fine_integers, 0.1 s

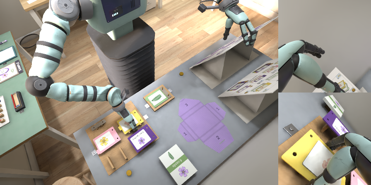R 415 -239 14, 6 0 -100, 100 0 6, 81, tips 13 -14 102, 17 88 105, 3 82 105. L 525 209 390, 43 -6 -90, -89 14 -43, 81, tips 13 10 103, 18 -89 104, 3 -89 105. Base. Camera 714 -304 819, -45 22 -86, 57 82 -9
41547,-23872,1403,21950,21865,594,8060,1297,-1378,10152,1741,8769,10472,334,8228,10536,52468,20926,39048,-18305,21297,-4827,8060,1270,1027,10333,1784,-8898,10428,341,-8947,10526,0,0,0

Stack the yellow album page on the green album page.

41554,-23872,1397,21951,21864,593,8060,1313,-1207,10210,1736,8662,10537,331,7914,10521,52458,20912,39054,-18315,21291,-4827,8060,1268,1025,10334,1784,-8896,10429,341,-8945,10527,16,21,2
